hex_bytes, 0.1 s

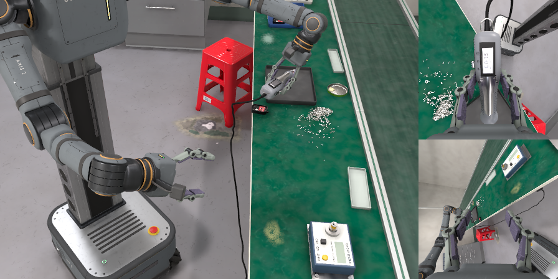R -8 721 705, 75 47 47, -25 85 -46, 74. L 235 877 1276, -44 88 -18, -77 -27 58, 47. Camera 1787, 1 66 75, 100 -1 0

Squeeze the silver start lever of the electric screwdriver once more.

8008008008008008004DC6EA8667F38187C388DB7D
